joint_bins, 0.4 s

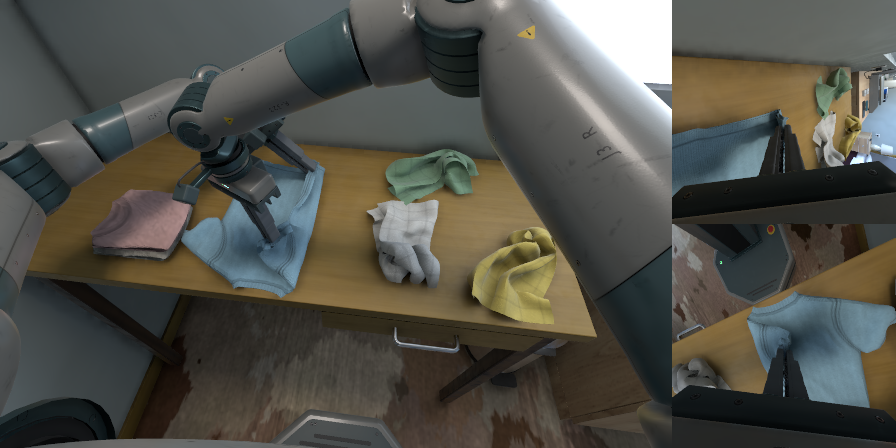R joints 103 -18 -114 82 -71 76 -57, 480 182 896, -1 -20 -98, 51 84 -17, 4. L joints 66 41 -71 80 -69 65 -153, 684 143 883, 0 -71 -71, 0 -71 71, 4. Torso joints 697. Base. Head 7 53. Camera 130 12 1413, 60 7 -80, 12 -99 0

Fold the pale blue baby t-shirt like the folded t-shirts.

118 125 129 121 119 129 151 0 120 128 134 123 137 125 115 12 129 128 128 128 128 128
